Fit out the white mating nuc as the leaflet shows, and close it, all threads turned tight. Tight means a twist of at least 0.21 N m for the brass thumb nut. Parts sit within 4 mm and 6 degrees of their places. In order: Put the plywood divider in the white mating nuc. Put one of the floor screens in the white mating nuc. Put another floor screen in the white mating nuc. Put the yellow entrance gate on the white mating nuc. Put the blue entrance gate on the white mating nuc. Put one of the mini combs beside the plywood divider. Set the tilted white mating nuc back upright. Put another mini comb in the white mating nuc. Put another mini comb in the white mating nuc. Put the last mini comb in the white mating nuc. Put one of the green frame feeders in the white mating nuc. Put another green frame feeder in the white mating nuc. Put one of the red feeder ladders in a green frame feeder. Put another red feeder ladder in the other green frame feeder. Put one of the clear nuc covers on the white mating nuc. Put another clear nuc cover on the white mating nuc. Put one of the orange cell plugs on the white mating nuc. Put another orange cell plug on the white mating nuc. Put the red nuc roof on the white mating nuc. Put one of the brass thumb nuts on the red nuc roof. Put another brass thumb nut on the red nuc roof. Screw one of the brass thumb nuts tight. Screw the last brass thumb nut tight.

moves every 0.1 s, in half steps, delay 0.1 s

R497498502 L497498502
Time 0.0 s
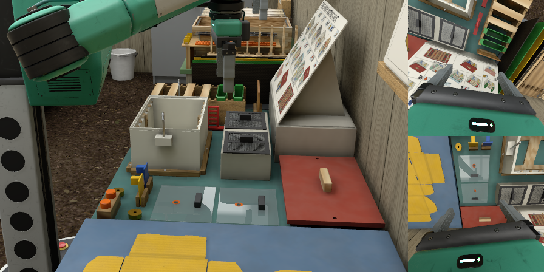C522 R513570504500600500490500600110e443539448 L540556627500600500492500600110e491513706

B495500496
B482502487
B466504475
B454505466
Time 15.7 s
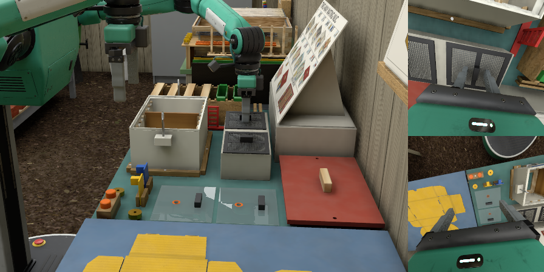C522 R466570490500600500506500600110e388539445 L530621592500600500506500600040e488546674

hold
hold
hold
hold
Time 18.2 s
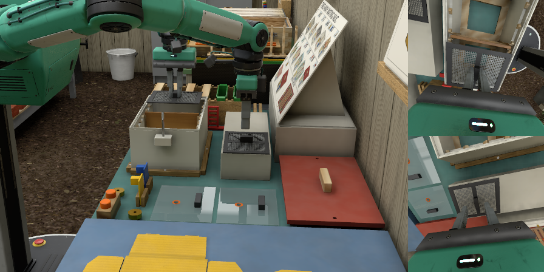C522 R528609552500600500507500600040e461528492 L482605593500600500400500507011e480517680

hold
hold
hold
hold
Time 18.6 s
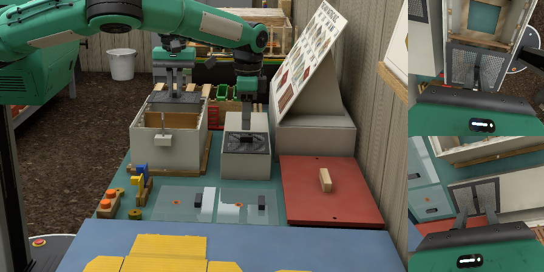C522 R528610552500600500507500600040e462529492 L482605593500600500400500507011e480517680

R496496500
R496494500
hold
hold
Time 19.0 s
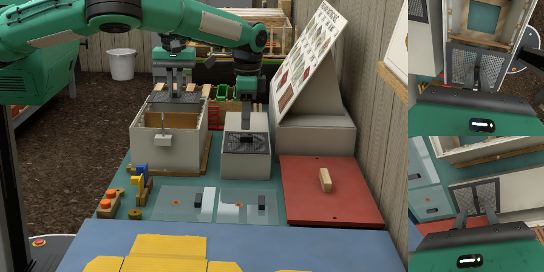C522 R528609551500600500507500600040e461528491 L482605593500600500400500508011e480517680

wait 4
L498502501502500499500
L498510501
L498522501502500499500
L497534502
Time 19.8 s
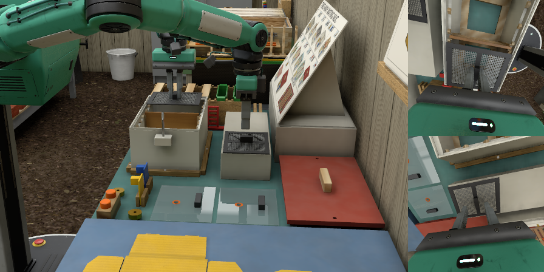C522 R528609551500600500507500600040e461528491 L482607592500600501400500508011e481518679

L497552502e511522487
L498570501
L498580501
L497580502
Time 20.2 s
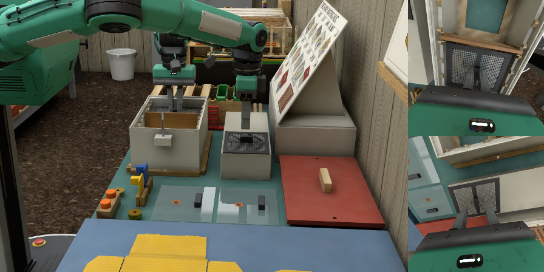C522 R528609551500600500507500600040e461528491 L482621593500600501400500508011e483525675

L498576501
L498570501
L497550502
R497498502 L497526502
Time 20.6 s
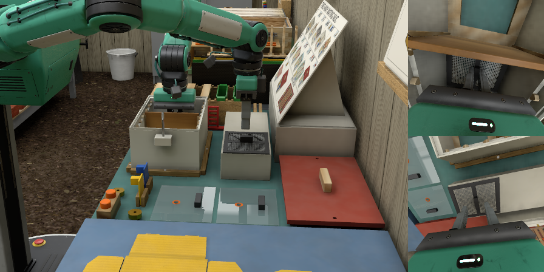C522 R528609551500600500507500600040e461528491 L482636592500600501400500507011e486534672

L499508503
hold
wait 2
L498498501
hold
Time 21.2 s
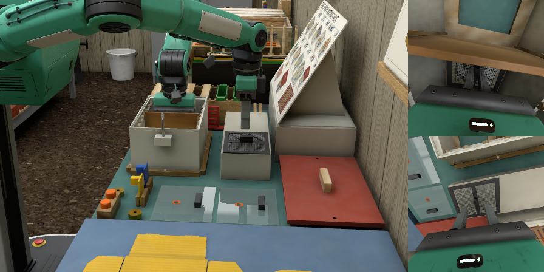C522 R528609551500600500507500600040e461528491 L482637592500600501400500508011e486534672

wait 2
R501508502498500501500 L498500501500500500514
R501522502
R501540502 L499498503
R499546503500498500500
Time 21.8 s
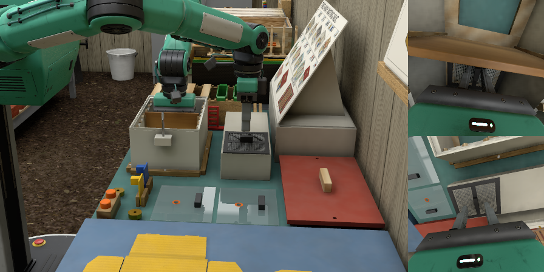C522 R528612552500600500507500600040e463531492 L482637592500600501400500508025e486534672

R498536501
R498520501
R498506501
hold
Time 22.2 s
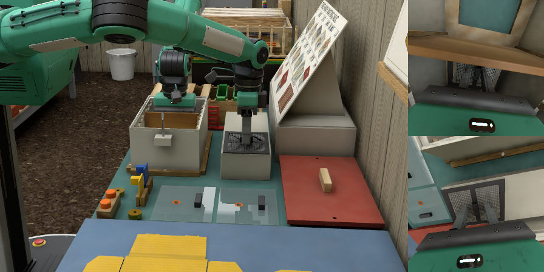C522 R528619552500600500506500600040e464534493 L482637593500600501400500507025e486534672

hold
R498498501500500500460
hold
hold
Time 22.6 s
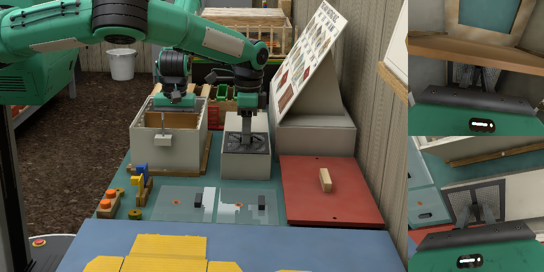C522 R528620552500600500506500600012e464534493 L482637593500600501400500507025e486534672

hold
hold
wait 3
L498482501
L498458501
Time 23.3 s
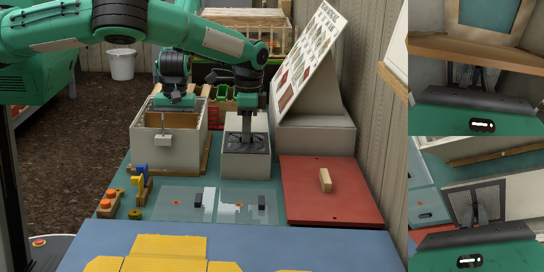C522 R528620552500600500506500600011e464534493 L482636593500600501400500507025e486534673

L498422501
R497494502500502500500 L497394502500500500517
R497480502500506500500 L500376507e475434532
R494460501499512498500 L501374518
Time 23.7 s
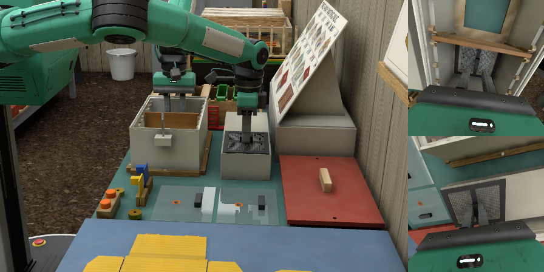C522 R528618552500600500508500600011e463533492 L482616593500600501400500507042e482522678

R479430504499532498500e484458496 L504386545
R460410510500554500500e474440492 L506408576
R441412515500568500500e467438487 L511442603
R426430517500574500500e463444485 L513474621
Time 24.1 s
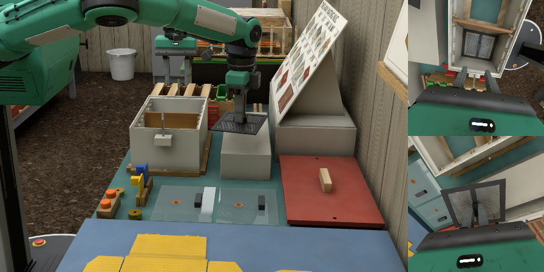C522 R521602553500600500542500591011e458522490 L483596607500600501400500508042e475513696

R419448517501576502500e463450485 L515496629
R416458516501576502500e464452487 L515506629
R413468515501576502500e463454490 L514516627500498500500
R409474516501578502500e463456492 L514526623
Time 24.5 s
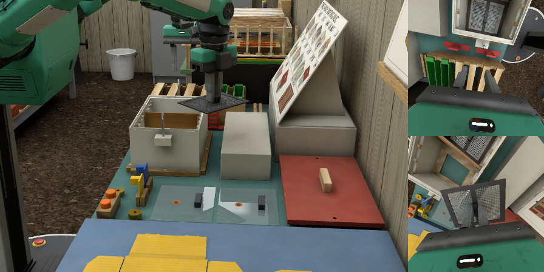C522 R503593556500600500583500555011e449510486 L487597634500600500400500507042e464518721

R401486518501578502500e467470487 L512542605
R399502519500574500500e475490482 L509556581
R415534514500564500500e493506488 L504550545
R438558510501550502500e511522495 L500532516
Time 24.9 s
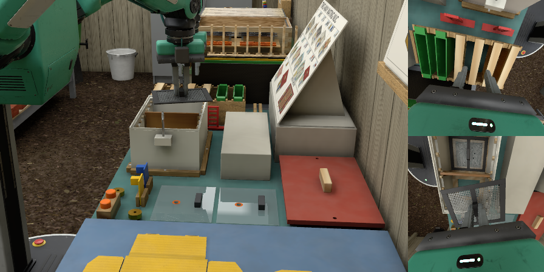C522 R484595560501600500600499506011e443507483 L489607652500600500400500507042e457526735

R465552505501530502500e520532495 L501512502
R487532501e516532492
R496512500
hold
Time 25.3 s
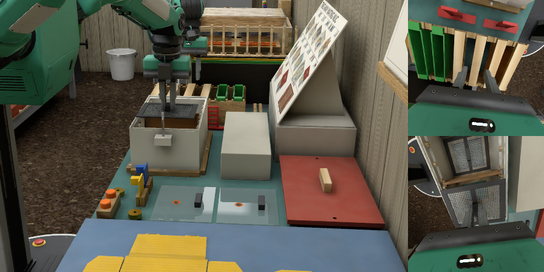C522 R480603560500600500600500493011e446512482 L489609652500600500400500507042e457527735

L497498499
hold
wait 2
R499500498 L499498498
L498498497
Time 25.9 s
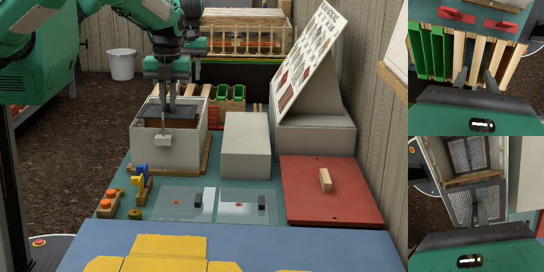C522 R480603560500600500600500493011e446512482 L489609652500600500400500507042e457527735

hold
hold
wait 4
R497506499
R496512500498498501500
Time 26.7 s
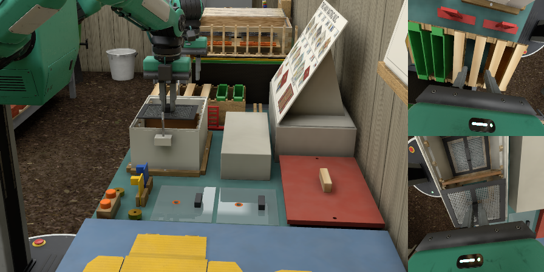C522 R480603560500600500600500493011e446512482 L489609652500600500400500507042e457527735

R496522500
R498534501
R497554499
R497572499e531558497
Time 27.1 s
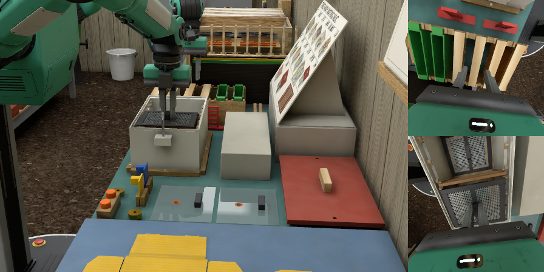C522 R480611560499600499600501494011e449515483 L489609652500600500400500507042e457527735

R496580500e533570492
R497580499e530576491
R497576499e526572496
R496570500
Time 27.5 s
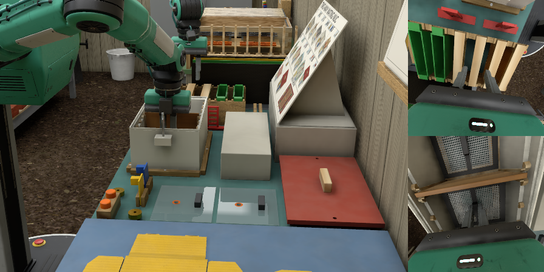C522 R480628560499600499600501493011e456531482 L489609651500600500400500507042e457527735

R496550500
R497526499
R497510499
hold
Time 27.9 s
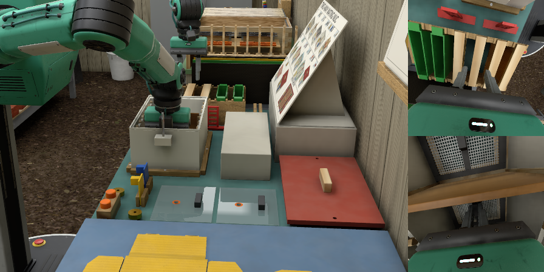C522 R479635560500600500600500493011e457536483 L489609652500600500400500507042e457527735

hold
hold
R500498500500500500500
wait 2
R497498499
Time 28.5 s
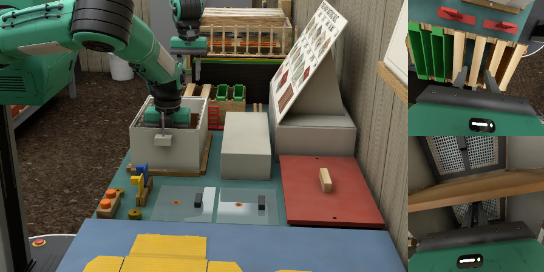C522 R480635561500600500600500493011e457536483 L489609652500600500400500507042e457527735

R497498499500500500514
hold
hold
hold
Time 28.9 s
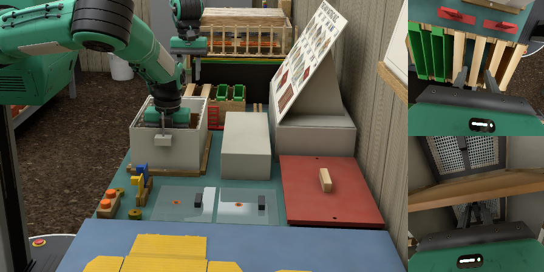C522 R480635560500600500600500493025e457536483 L489609652500600500400500507042e457527735

hold
R497488499
R497472499
R499440498500488500500
R499408498500472500510
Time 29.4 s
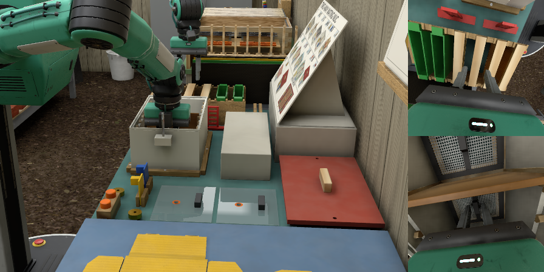C522 R479629560500600500600500497025e455532481 L489609652500600500400500507042e457527735

R497386495500454500500e463446481
R491380489500442500500e455448476
R477400465499434498500e441470456
R457434437499428498500e424496432
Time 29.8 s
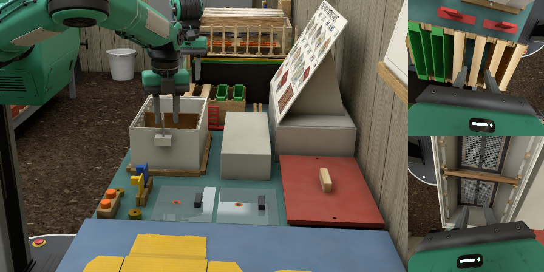C522 R477606557501600500593499536035e445523475 L489609652500600500400500507042e457527735

R447472413500424500500e411522418 L499498498
R445502402500424500500e403542416
R453518395499424498500e393556420
R461522390499424498500e382564424
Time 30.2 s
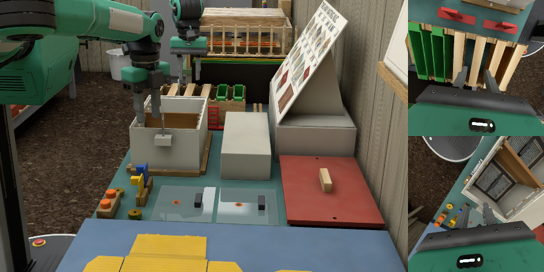C522 R467604537502600500561498580035e423530457 L489609651500600500400500507042e457527735

R474522385497428499500
R487524379496434498500
R497536392496446498500
R501550413497460499500
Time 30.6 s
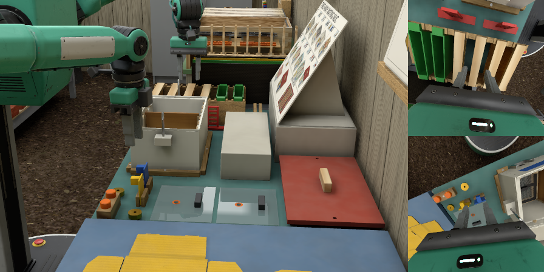C522 R464610513504600501517499599035e399545446 L489609651500600500400500507042e457527735

R502546445497476499500
R502532476
R500516496
hold
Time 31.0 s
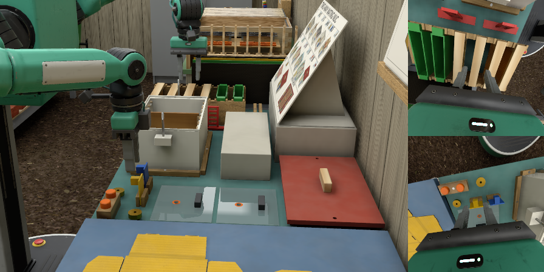C522 R464618506504600500506500600035e394550444 L489609651500600500400500507042e457527735

hold
hold
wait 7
R501508502
R503520501
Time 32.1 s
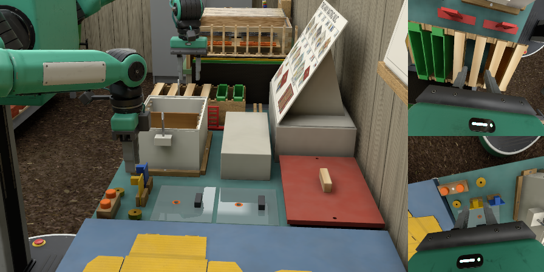C522 R464618506504600500507500600035e395550444 L489609651500600500400500507042e457527735

R502532499e513510502
R500540500e513516502
R498532501e510512501
R498518501
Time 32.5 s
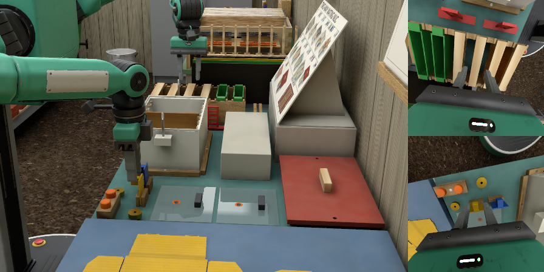C522 R465625506503600500507500600035e396552445 L489609651500600500400500507042e457527735

hold
hold
hold
R498498501500500500465
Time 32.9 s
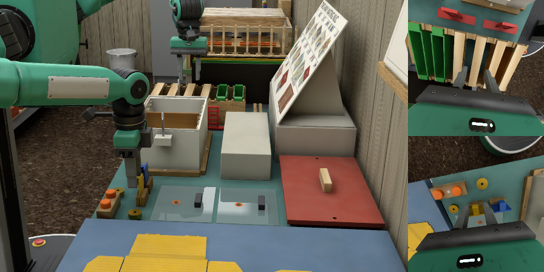C522 R465627506504600500507500600035e396552445 L489609651500600500400500507042e457527735

hold
hold
hold
hold
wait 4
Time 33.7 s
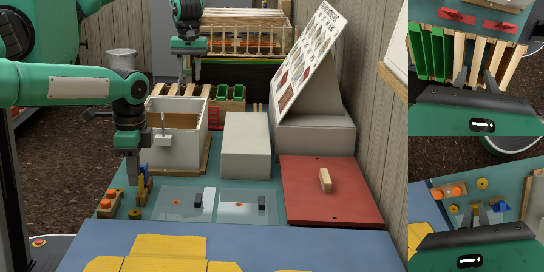C522 R465627506504600500507500600013e396552445 L489609651500600500400500507042e457527735

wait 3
R498482501
R498460504
R497430507
R490408515
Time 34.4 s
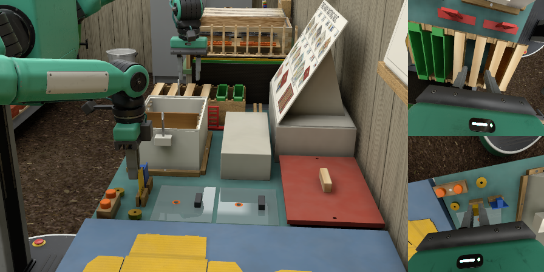C522 R465619506504600500507500600013e395552444 L489609651500600500400500507042e457527735

R477408542
R461426571499500503500
R451456593e556460515
R448480607e574454521
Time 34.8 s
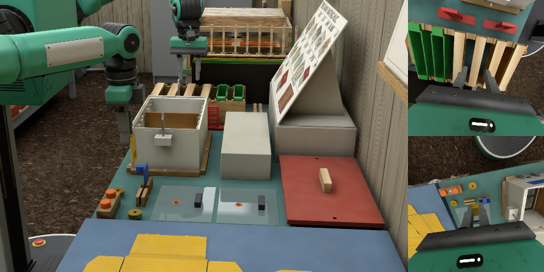C522 R458604519503600499507501600013e400546446 L489609651500600500400500507042e457527735

R451492612501500502500e591452531
R463498593502500503500e586456534
R482498551e551478523
R493498516
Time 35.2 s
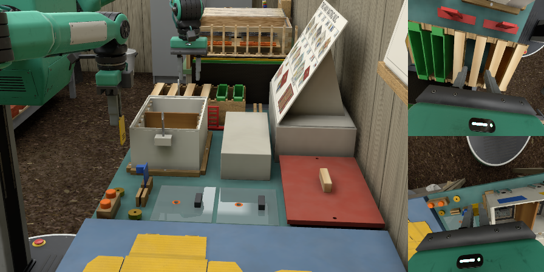C522 R451603537502600499507501600013e416538452 L490609652500600500400500507042e457527735

hold
hold
hold
hold
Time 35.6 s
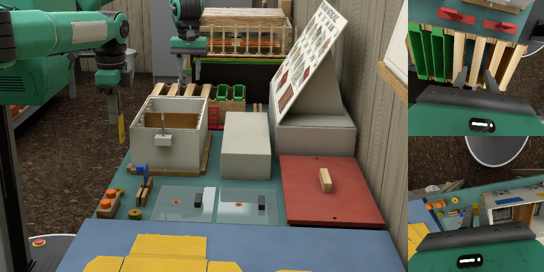C522 R451603537502600500507500600013e415538451 L489609651500600500400500507042e457527735

R499484503
R498464504
R496434509
R494414525e512454516
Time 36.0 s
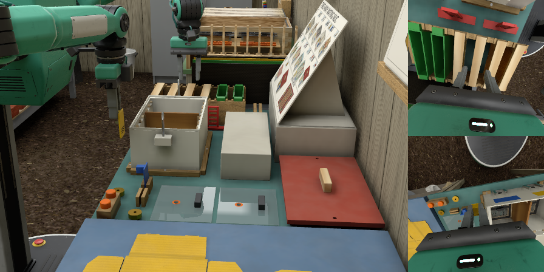C522 R450596538502600500507500600013e415536452 L489609651500600500400500507042e457527735

R486428558e546436537
R480460590e581428561
R479494608499500503500e606434583
R486514616e615444601
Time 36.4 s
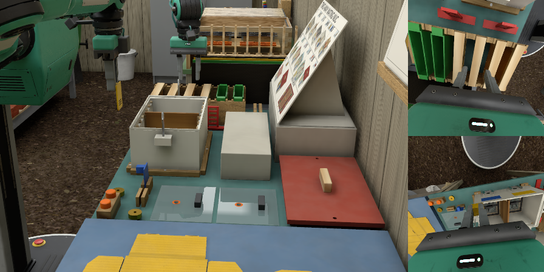C522 R447586554502600499507501600013e430521464 L489609651500600500400500507042e457527735

R499524618e616456614
R508524617e609468621
R521524616e597482621
R530528611503498501500e585496617
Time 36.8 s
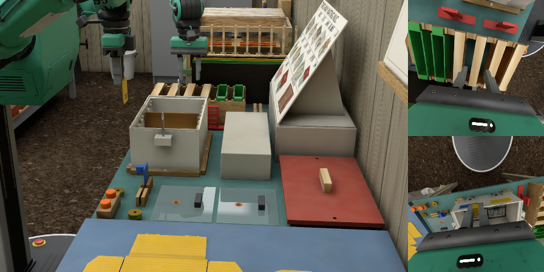C522 R449591578501600499507501600013e452513489 L489609652500600500400500507042e457527735

R533550592e574516603
R529576571e565536587
R517588543e551548560
R507586519e537550538
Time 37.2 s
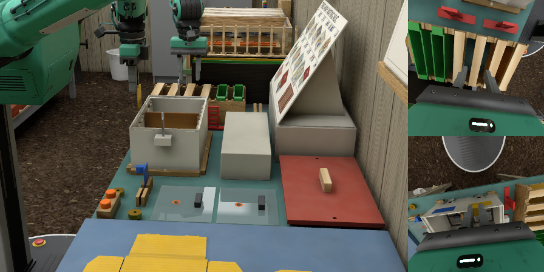C522 R455605594500600499506501600013e466518508 L489609652500600500400500507042e457527735

R500562504
R499534498
R497512499500500500500
hold
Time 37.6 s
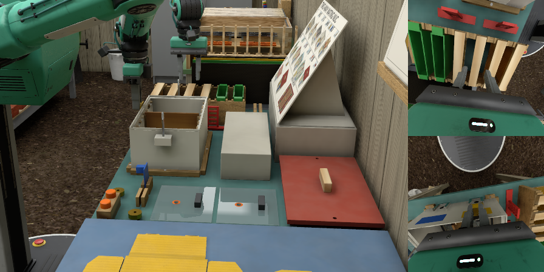C522 R455614595500600500506500600013e469523511 L489609652500600500400500507042e457527735

hold
R499498498
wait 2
R498500497
hold
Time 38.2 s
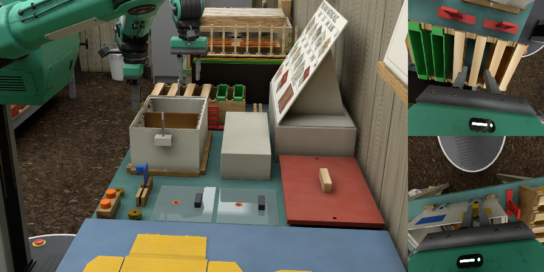C522 R456614595500600500506500600013e469523511 L489609652500600500400500507042e457527735

hold
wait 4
R502500496500500496500
R507504496500500493500
R507506496
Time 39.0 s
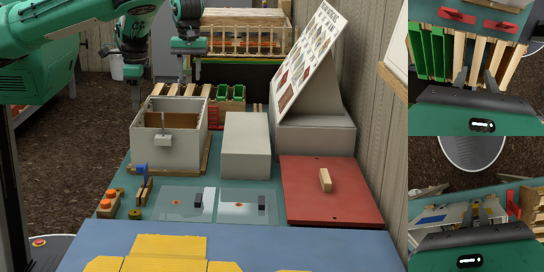C522 R456614594502600499506500600013e469523511 L489609652500600500400500507042e457527735

R505508497501502497500
R502514496
R501518497499500498500
R499520498498500501500
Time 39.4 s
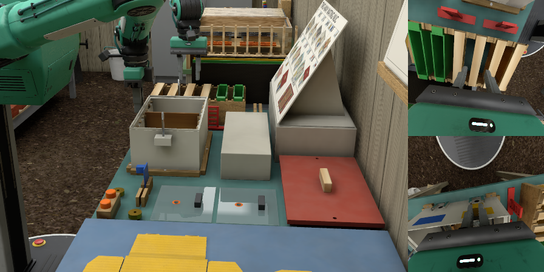C522 R457617594503600500507500600013e470525511 L489609652500600500400500507042e457527735

R500522500500500504500
R499528498
R496530498501500502500
R496524498
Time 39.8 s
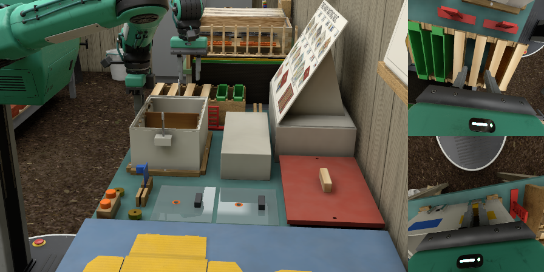C522 R457622594501600500507500600013e471529512 L489609652500600500400500507042e457527735

R497514499
R499506498
hold
hold
